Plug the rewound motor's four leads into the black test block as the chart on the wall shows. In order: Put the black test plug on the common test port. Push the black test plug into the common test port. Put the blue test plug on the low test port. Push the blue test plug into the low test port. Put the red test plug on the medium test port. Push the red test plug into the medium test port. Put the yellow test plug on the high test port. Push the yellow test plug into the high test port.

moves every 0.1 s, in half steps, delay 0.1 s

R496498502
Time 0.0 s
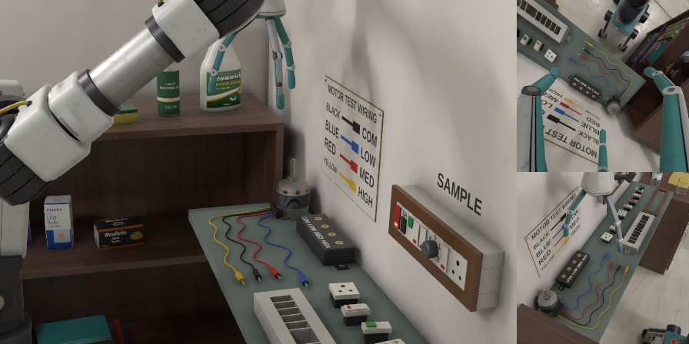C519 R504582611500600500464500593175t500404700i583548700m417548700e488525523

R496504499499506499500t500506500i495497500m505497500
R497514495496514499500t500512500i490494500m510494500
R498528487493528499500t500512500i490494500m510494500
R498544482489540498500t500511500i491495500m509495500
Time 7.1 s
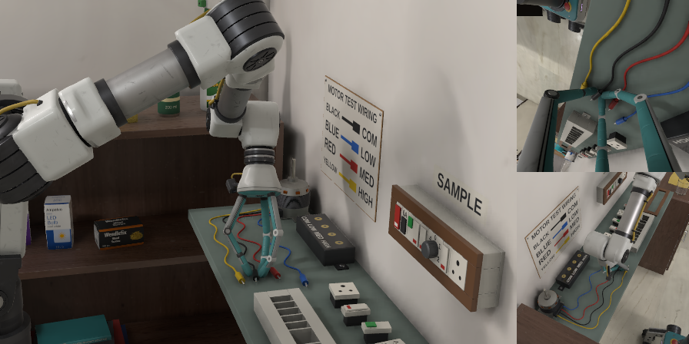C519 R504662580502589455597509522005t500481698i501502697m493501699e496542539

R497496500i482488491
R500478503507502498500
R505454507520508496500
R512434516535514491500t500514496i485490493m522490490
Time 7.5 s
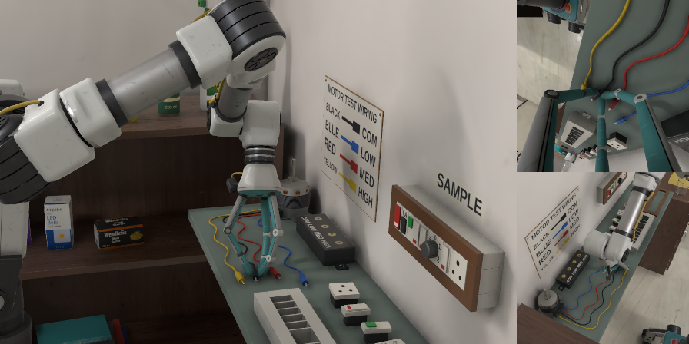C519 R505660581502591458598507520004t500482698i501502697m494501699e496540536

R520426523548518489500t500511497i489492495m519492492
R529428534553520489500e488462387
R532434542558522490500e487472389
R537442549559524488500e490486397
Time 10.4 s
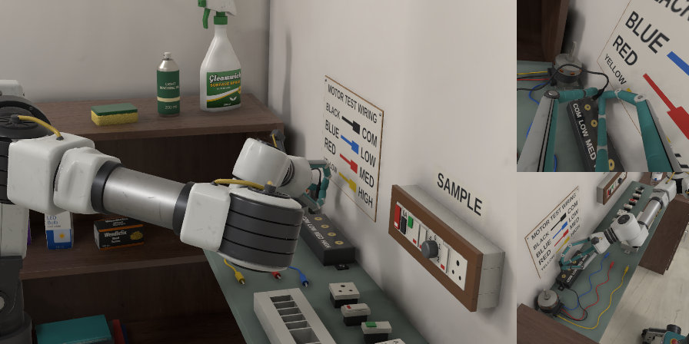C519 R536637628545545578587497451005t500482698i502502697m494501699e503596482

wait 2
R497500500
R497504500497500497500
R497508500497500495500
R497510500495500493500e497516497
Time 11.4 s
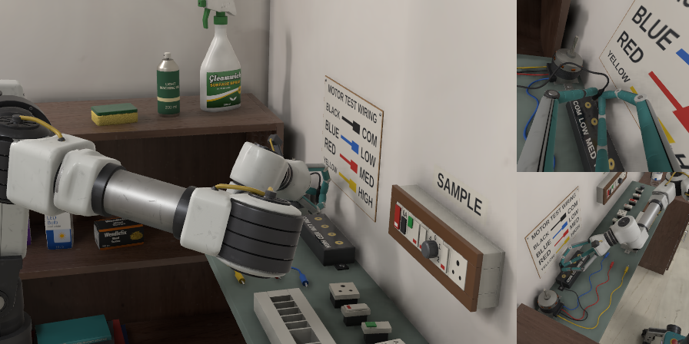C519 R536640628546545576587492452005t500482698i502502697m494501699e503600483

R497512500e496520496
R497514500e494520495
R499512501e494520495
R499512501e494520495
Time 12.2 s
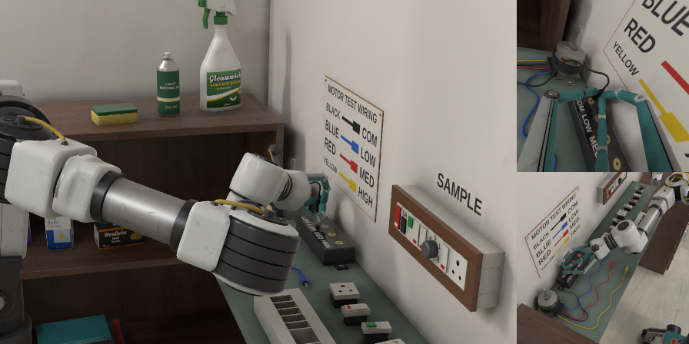C519 R537645628546545576587492452005t500482698i502502697m494501699e501606483

R499504504e494522497
R500508503e493526496
R499510501e491526495
R497512500e490528493
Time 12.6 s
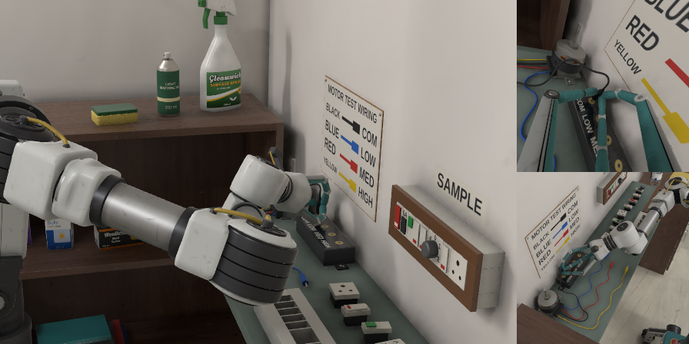C519 R537646628546545576587492452005t500482698i502502697m494501699e501609483

R497512500e490526493
R497512500t500513496i485490493m520490490e491520495
Rt500515496i482489492m522488489e494512495
Rt500516495i480488490m525487487
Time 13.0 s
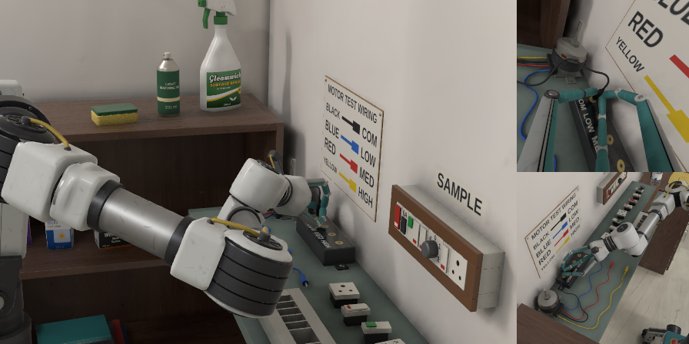C519 R537648628546545576587492452004t500483698i503502697m495502699e499614483

hold
Rt500516495
hold
Rt500510497i488492494m515492493
R500500500t500502499i498499499m503499499e497506495
R499498501497500500500t500499500i501500500m499500500e497508497
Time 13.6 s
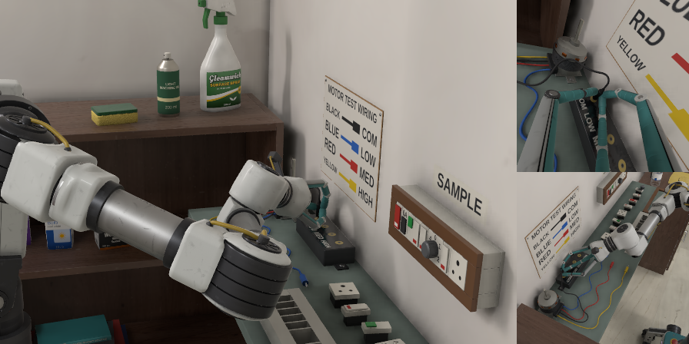C519 R537648628546545577587492452004t500483698i503502697m495502699e499614483

R495496503494498500500t500499500i501501500m499501500e499506499
R493494505487494499500t500498500i501501500m499501499e506486505
R493486507477488498500i501500500m499501499e521448513
R498480509466482499500
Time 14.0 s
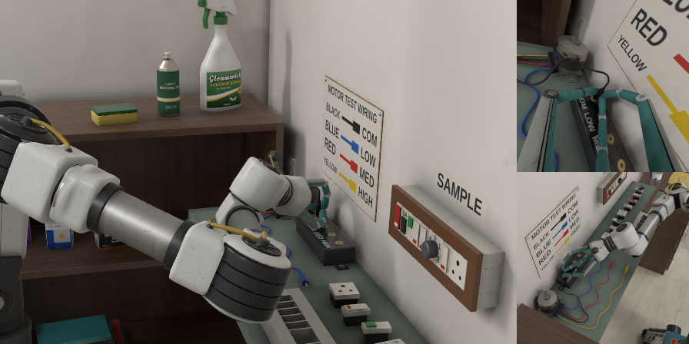C519 R536648628545548575588490454010t500480698i505504698m493503699e500612484

R499476510452476500500t500501500i502500500
R499476510443470500500t500502500
R498476511439468499500t500504500
R498478511441470500500t500504500e521358581
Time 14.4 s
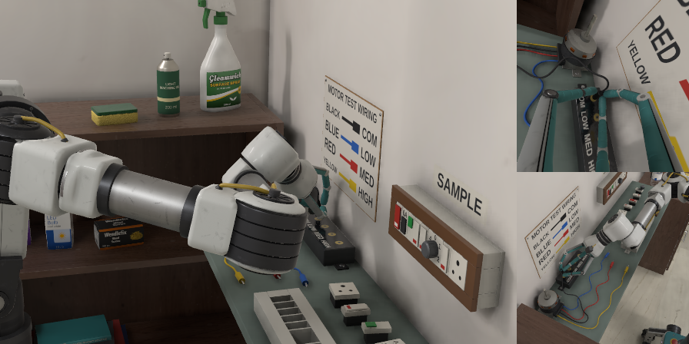C519 R536646629537564568593481468011t500481698i506504698m492504699e505596490

R496480510448474501500t500504500
R496482507458480502500t500503500
R496488504475488501500t500503500
R496494502t500501500
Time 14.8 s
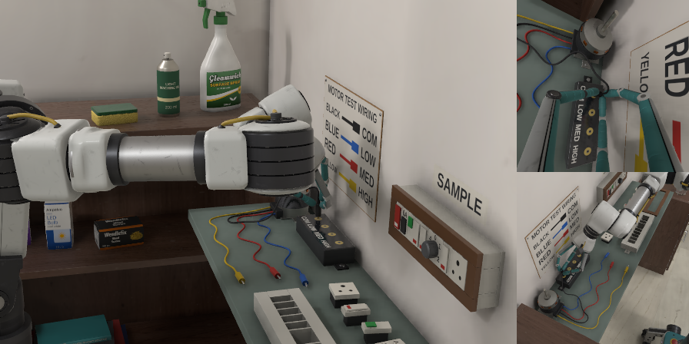C519 R536644630527582550596474491008t500485698i507505698m492504699e508576502

Rm499500500
Rt500499501i505503501m496502501
hold
Rt500498501i502500501m501501500
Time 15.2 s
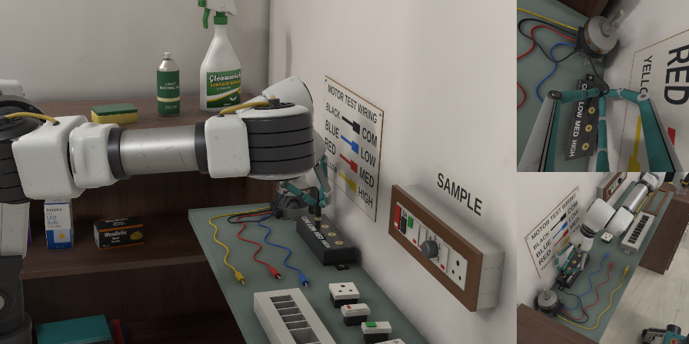C519 R536644629526585546596474494009t500486698i507505698m491504699e508573505

Rt500503501i498498501
hold
Rt500504500
Rt500505498i493496498m507496498
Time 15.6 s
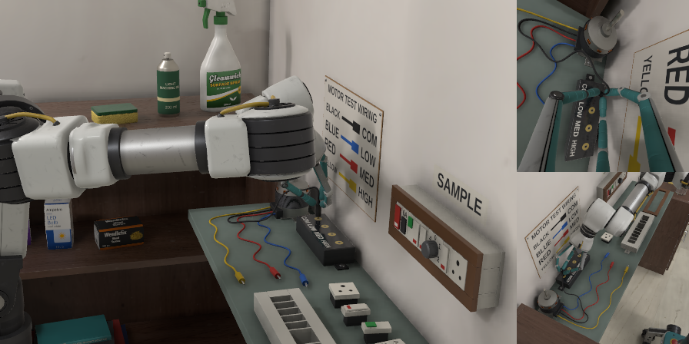C519 R536644629526585546596474494009t500487700i509505699m491505699e508573505

R497502500t500510496i487492494m514491494
R497504500t500506498i491495497m509494497
R497510500t500506498i491495496m510494496
R496514502t500507498i490494496m511493496
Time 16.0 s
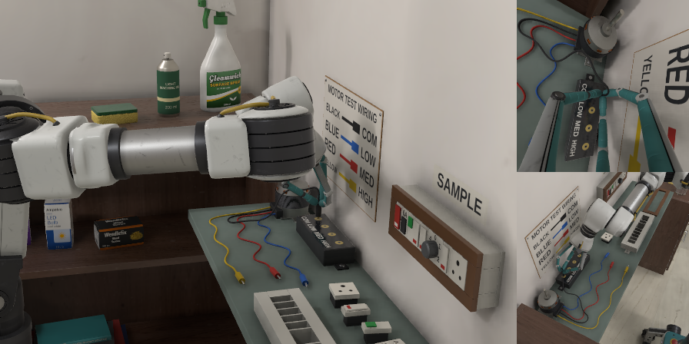C519 R536644629526585546596474494003t500491698i506503699m494504699e508574505

R496520499t500508497i488493495m512492495
R496522499t500509497i486493494m513491494
R496524499t500509497i485492494m513490494
R497524500t500510497i484490493m514488493
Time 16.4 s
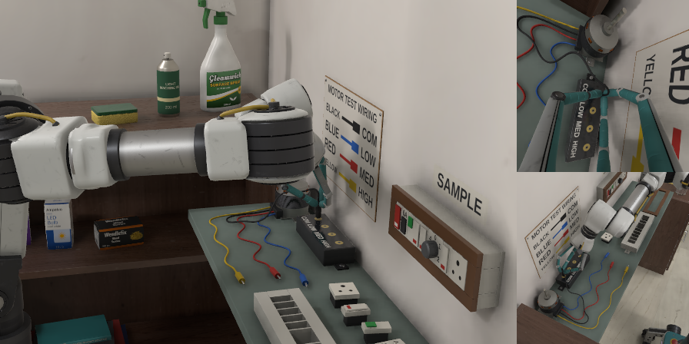C519 R535645629526584547596473494002t500492697i507504699m496506699e508575505

R497522500t500510497i482489492m516487492
R499522499t500510497
hold
Rm515486492
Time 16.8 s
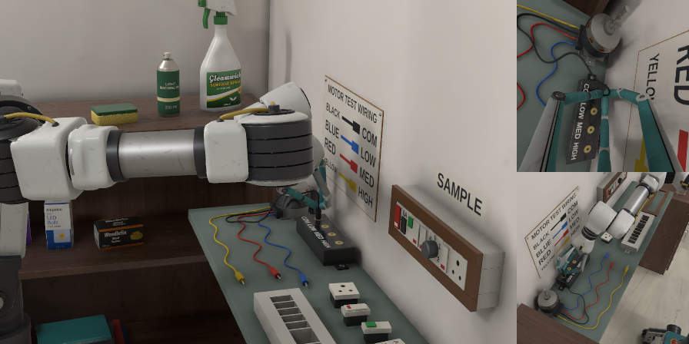C519 R535646629526584547596473494002t500494697i507505699m497508698e508576504

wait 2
R500516500
R500512500
R500506503
R500500503
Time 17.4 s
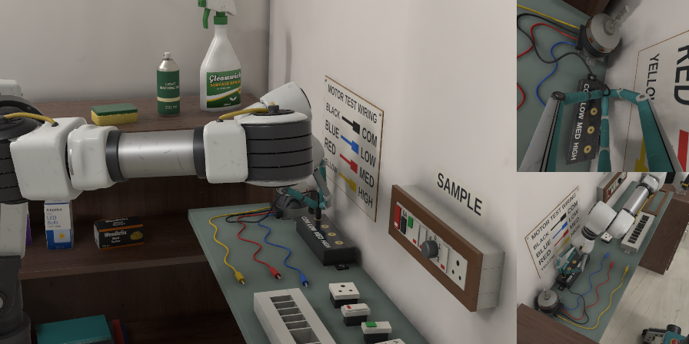C519 R535646629526584547596473494002t500493697i506505699m497507698e508576505

R500498503e499488501
R500496503e499488501
Re499492499
Rt500509497i485491493m510488494
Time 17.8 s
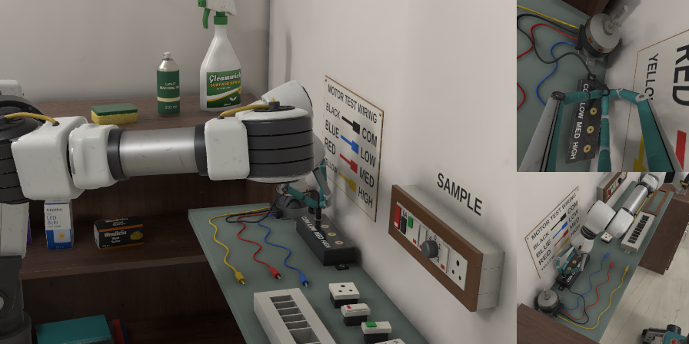C519 R535646629526585546596474494001t500492697i506504699m499506698e508574505

R499498501t500508498i487492494m508490495
Rt500506498i489494495m507491496
Rt500505499i491495496m504492497
Rt500503499i494496497m502494498
Rt500502500i495497498m501495499
Rt500498500i501501499m495498500
Rt500493501i508504500m489502501
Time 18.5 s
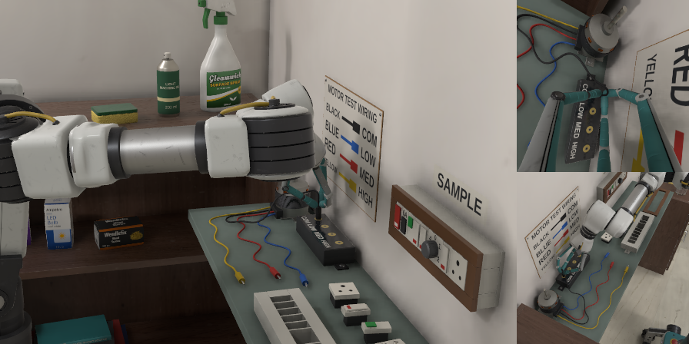C519 R536646630526585546596474494002t500490698i506503699m498506698e508574505

Rt500492501i510506500m487504501
R497498500t500492501i509505501m490504501
R496494499t500496501i504502501
R494486495t500499500
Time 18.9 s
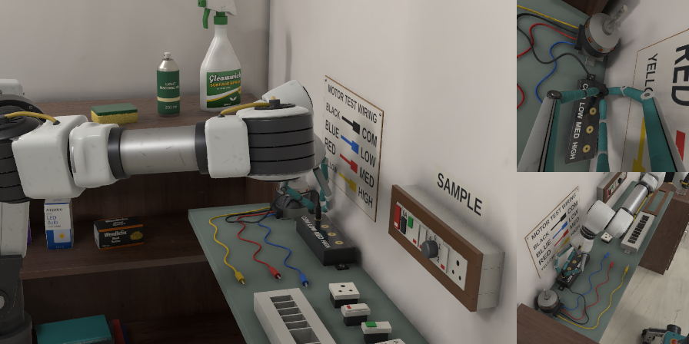C519 R536646629526585546596474494023t500481699i516509699m485509699e508574505

R492476490497500500500
R490466475490498502500
R486460453479498505500
R482460430468496509500
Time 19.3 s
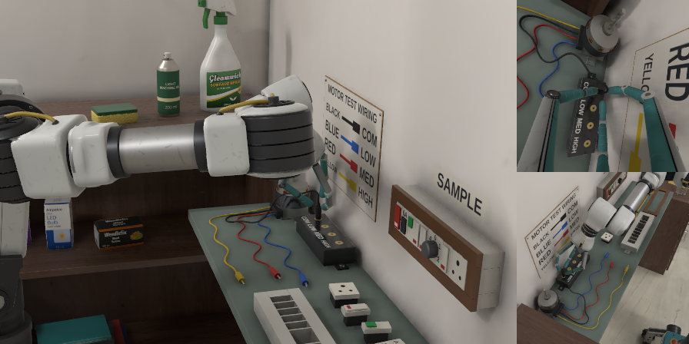C519 R535642626525586544597474495024t500481699i516509700m484509699e507570503

R480468412458496514500
R481478402451494515500
R482488398448494516500
R482500398448494516500e492464515
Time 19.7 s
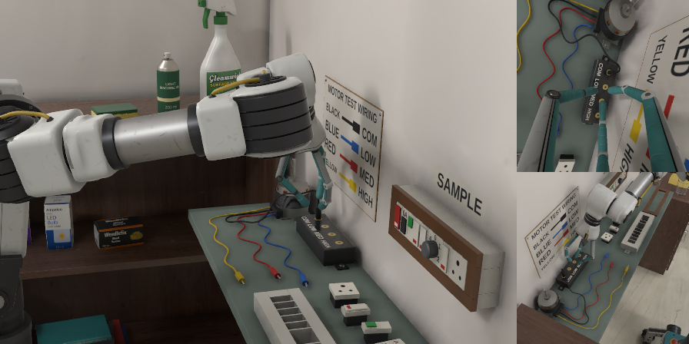C519 R532638610518596523598481503024t500481699i516509700m484509699e506561503

R482510398448496516500e494470519
R483518399446496516500
R483528399446496516500
R485536412447494514500
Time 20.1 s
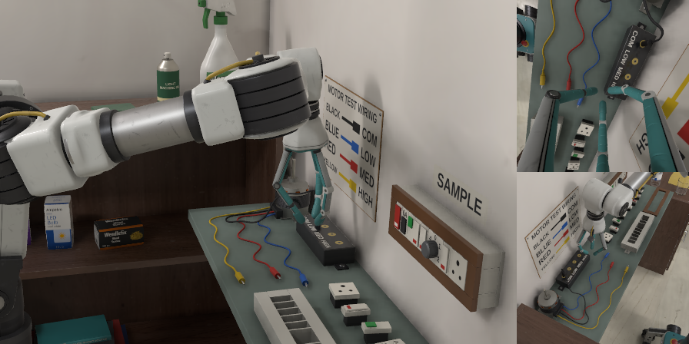C519 R528641590509599494599492510024t500481699i516509700m484509699e505557506

R489542428448494516500
R493542454453496514500
R494536476457496512500
R497526492469498507500
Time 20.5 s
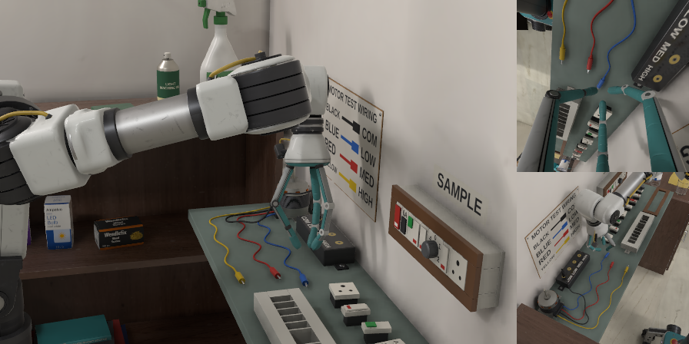C519 R527647576501594465599505514024t500481699i516509700m484509699e506560516

R496512499483498504500
hold
hold
hold
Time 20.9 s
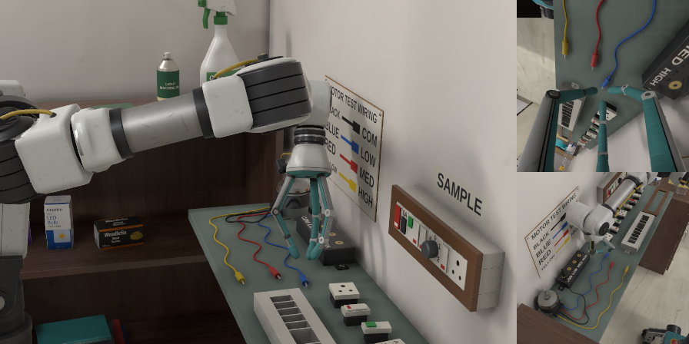C519 R526650575498590456599509514024t500481699i516509700m484509699e506561521

hold
R499504501
R499512501
R497524503497498500500
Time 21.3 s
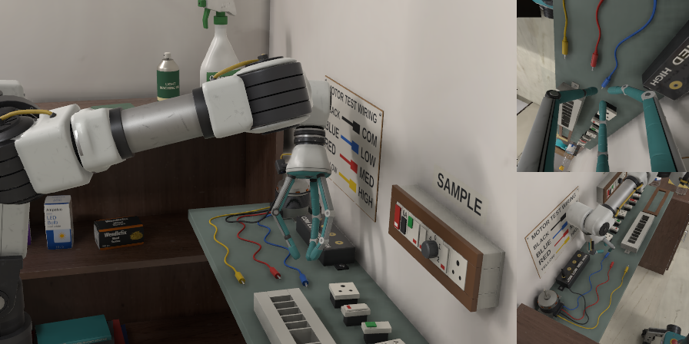C519 R526651575499590456599509514024t500481699i516509700m484509699e506561521

R497532503e503516508
R497542503e503518511
R499546501
R499542501
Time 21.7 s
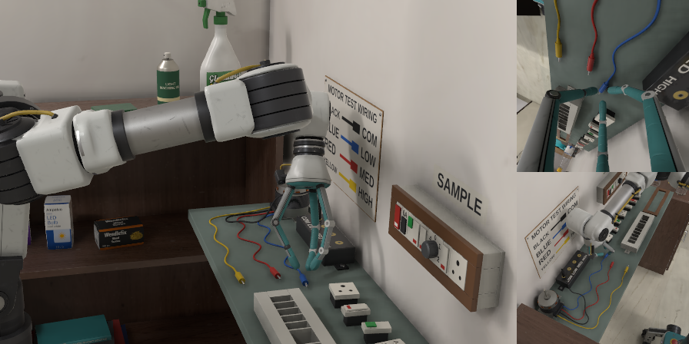C519 R526657575499589455598509515024t500481699i516509700m484509699e507564523

R497534500
R496524502
R496520499
R497516497i508503503
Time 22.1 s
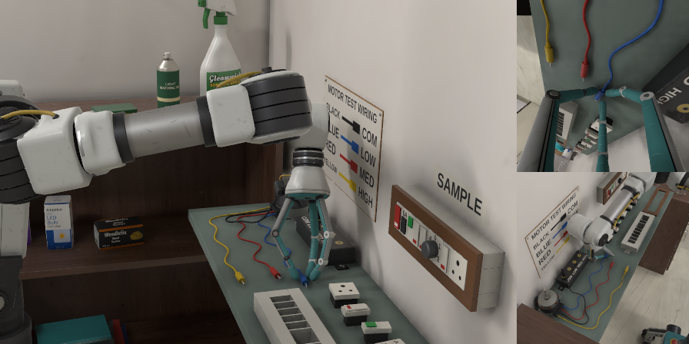C519 R526661576499589455598509515018t500481699i507506696m484509699e507567524

Ri512504505
Ri515506505
Ri517507506
Rt500500501i519507507
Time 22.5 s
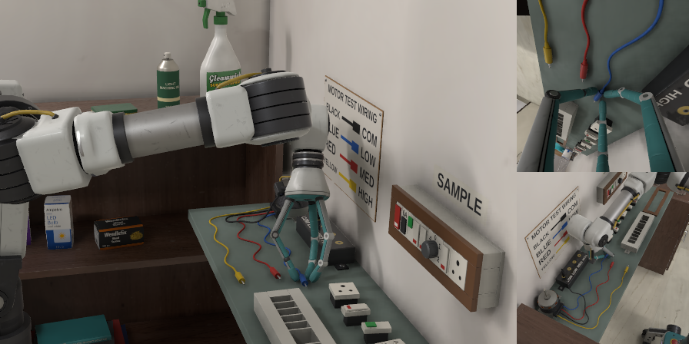C519 R526662576499589455598509515017t500482699i506506695m484509699e508567524

Ri521508508
Rt500504500i507502505m504498500
Rt500505500i504500504
Ri503500504m504498500
Rt500501500i508502503m504498500
Rm504498500
